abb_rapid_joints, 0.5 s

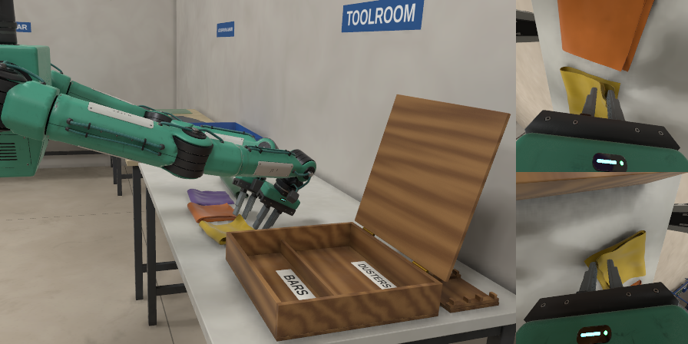R joints 72 5 -79 30 92 -100 -65, 701 -90 887, -45 15 -88, -89 -4 45, 20. L joints 67 4 -68 41 84 -100 -51, 673 28 889, -43 -19 -88, 89 3 -45, 20. Torso joints 705. Base. Camera 273 -1346 1378, 30 92 -24, 95 -30 4
T_ROB_R: MoveAbsJ [72.4,4.5,-79.0,30.4,92.5,-99.6,-64.7], vmax, fine, tool0;
T_ROB_R: g_MoveTo 20.5;
T_ROB_L: MoveAbsJ [67.3,4.0,-68.2,41.1,84.3,-100.0,-50.5], vmax, fine, tool0;
T_ROB_L: g_MoveTo 19.7;
Set_torso [704.6];
Set_base [0.0,0.0,0.0];

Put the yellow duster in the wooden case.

T_ROB_R: MoveAbsJ [74.0,11.9,-80.1,46.5,90.7,-92.0,-57.8], vmax, fine, tool0;
T_ROB_R: g_MoveTo 23.5;
T_ROB_L: MoveAbsJ [67.9,8.6,-68.4,53.1,80.1,-94.8,-45.4], vmax, fine, tool0;
T_ROB_L: g_MoveTo 22.7;
Set_torso [705.7];
Set_base [-0.1,0.0,0.0];
